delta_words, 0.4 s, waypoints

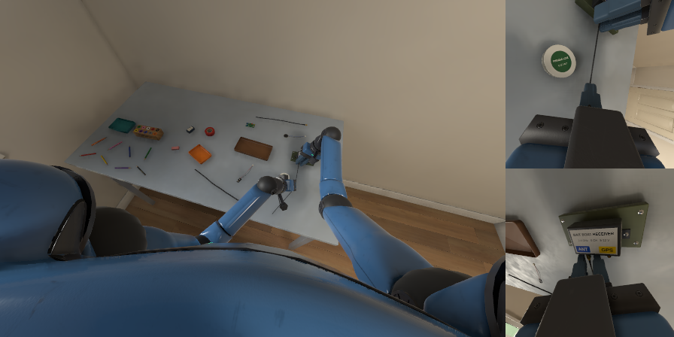R 244 754 479, -35 94 1, 90 34 -27, 16. L 192 747 344, 62 71 33, 79 -57 -24, 0. Base. Camera 1590, 0 86 51, 100 0 0

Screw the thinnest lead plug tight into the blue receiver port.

R left 6 up 1 away 2 tipnear 11 cw 1 tipright 38 close 16 L left 1 tipaway 0 open 1 B500500500
